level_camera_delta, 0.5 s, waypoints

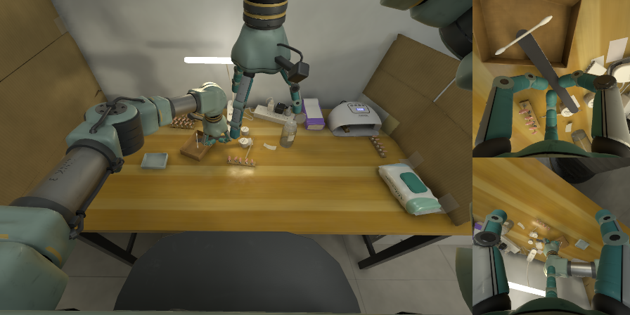R 39 256 335, 0 100 0, -100 0 1, 142, tips 0 -82 147, 71 41 147, -71 41 147. L -78 590 562, -2 98 21, -20 -21 96, 18, tips 0 21 133, 12 -7 132, -13 -8 132. Camera 633, 0 78 63, 100 0 0

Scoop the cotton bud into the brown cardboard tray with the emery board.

R500500500500500500500 L498493498507500462496t500495497i500503499m500503499
